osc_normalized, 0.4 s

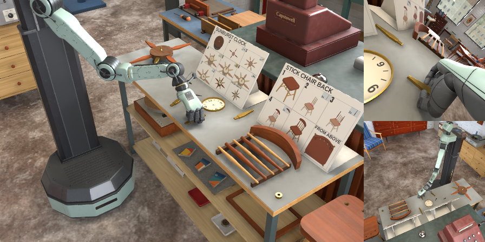R 643 430 -2, 2 -1 -100, 100 1 2, 6, tips 23 38 128, 25 73 130, 8 53 85, -13 49 75. Base. Camera 1906 -342 1105, -70 39 -60, 52 85 -5

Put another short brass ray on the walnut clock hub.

[0.004, 0.000, 0.156, 0.000, 0.000, 0.000, 1.00, -0.007, -0.049, 0.020, -0.011, 0.042, 0.017, 0.000, 0.000, -0.030, 0.000, 0.006, -0.024, 0.000, 0.000, 0.000]
